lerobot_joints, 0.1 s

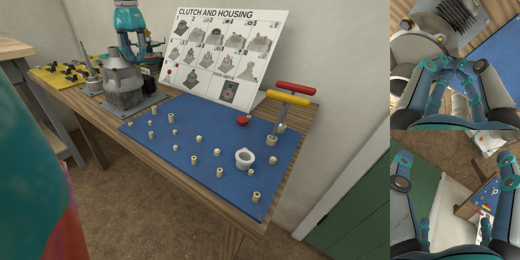R joints 121 70 -78 96 127 -109 -32, 383 -249 1301, 0 0 -100, 0 100 0, 126, tips 0 -73 123, 72 0 123, 0 72 123, -72 0 123. L joints 58 100 -78 95 -79 67 16, 373 578 948, 0 1 -100, 99 15 0, 6, tips 0 9 123, 10 0 123, 0 -11 123, -10 0 123. Torso joints 483. Base. Head 47 37. Camera 135 64 1090, 54 58 -61, 73 -68 0
{"right_j1.pos": 121.1, "right_j2.pos": 70.3, "right_j3.pos": -77.5, "right_j4.pos": 95.9, "right_j5.pos": 126.5, "right_j6.pos": -108.9, "right_j7.pos": -32.3, "right_grip.pos": 100, "right_thumb_x.pos": 0.0, "right_thumb_y.pos": -72.6, "right_thumb_z.pos": 123.2, "right_index_x.pos": 72.4, "right_index_y.pos": 0.0, "right_index_z.pos": 123.3, "right_middle_x.pos": 0.0, "right_middle_y.pos": 72.4, "right_middle_z.pos": 123.3, "right_ring_x.pos": -72.4, "right_ring_y.pos": 0.0, "right_ring_z.pos": 123.3, "left_j1.pos": 57.9, "left_j2.pos": 99.5, "left_j3.pos": -77.7, "left_j4.pos": 95.5, "left_j5.pos": -79.1, "left_j6.pos": 67.2, "left_j7.pos": 16.4, "left_grip.pos": 5, "left_thumb_x.pos": 0.0, "left_thumb_y.pos": 8.6, "left_thumb_z.pos": 123.4, "left_index_x.pos": 10.0, "left_index_y.pos": 0.0, "left_index_z.pos": 123.1, "left_middle_x.pos": 0.0, "left_middle_y.pos": -10.8, "left_middle_z.pos": 122.7, "left_ring_x.pos": -10.2, "left_ring_y.pos": 0.0, "left_ring_z.pos": 122.6, "t1.pos": 483.4, "forward.pos": 0.0, "left.pos": 0.0, "turn_left.pos": 0.0, "pan.pos": 47.2, "tilt.pos": 37.4}

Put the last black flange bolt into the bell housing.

{"right_j1.pos": 121.1, "right_j2.pos": 70.3, "right_j3.pos": -77.6, "right_j4.pos": 95.9, "right_j5.pos": 126.5, "right_j6.pos": -109.0, "right_j7.pos": -32.3, "right_grip.pos": 100, "right_thumb_x.pos": 0.0, "right_thumb_y.pos": -72.5, "right_thumb_z.pos": 123.2, "right_index_x.pos": 72.3, "right_index_y.pos": 0.0, "right_index_z.pos": 123.3, "right_middle_x.pos": 0.0, "right_middle_y.pos": 72.3, "right_middle_z.pos": 123.3, "right_ring_x.pos": -72.3, "right_ring_y.pos": 0.0, "right_ring_z.pos": 123.3, "left_j1.pos": 57.8, "left_j2.pos": 99.3, "left_j3.pos": -77.7, "left_j4.pos": 95.2, "left_j5.pos": -79.2, "left_j6.pos": 67.1, "left_j7.pos": 16.4, "left_grip.pos": 0, "left_thumb_x.pos": 0.0, "left_thumb_y.pos": 3.3, "left_thumb_z.pos": 120.6, "left_index_x.pos": 1.0, "left_index_y.pos": -1.0, "left_index_z.pos": 118.9, "left_middle_x.pos": 0.0, "left_middle_y.pos": -2.9, "left_middle_z.pos": 118.7, "left_ring_x.pos": -0.3, "left_ring_y.pos": -1.0, "left_ring_z.pos": 116.9, "t1.pos": 483.4, "forward.pos": -0.3, "left.pos": 0.1, "turn_left.pos": 0.0, "pan.pos": 47.1, "tilt.pos": 37.4}
